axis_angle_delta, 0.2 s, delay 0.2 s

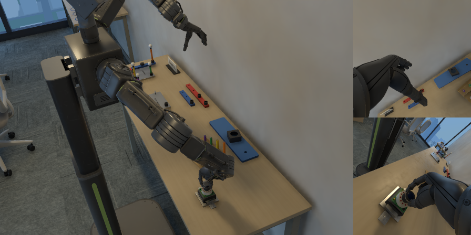R 295 -404 73, -1 1 -100, -12 99 1, 4, tips 3 27 104, 24 51 106, 5 38 58, -8 35 52, -18 34 47. L 474 -15 482, 0 0 -100, -100 0 0, 81, tips 13 10 103, 18 -89 104, 3 -90 105, -11 -90 102, -24 -88 86. Base. Camera -116 -1227 1079, 29 76 -58, 90 -42 -9

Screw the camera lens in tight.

right position: 0.0 -0.1 0.0; gripper: 0.0; thumb: 1.3 0.9 -0.4; index: -0.8 -0.9 -0.5; middle: 0.0 0.0 0.0; little: 0.0 0.0 0.0
left position: 0.0 0.0 0.0; rotation: -0.93 -0.37 -0.02 0.1
base: 0.0 0.0 0.0
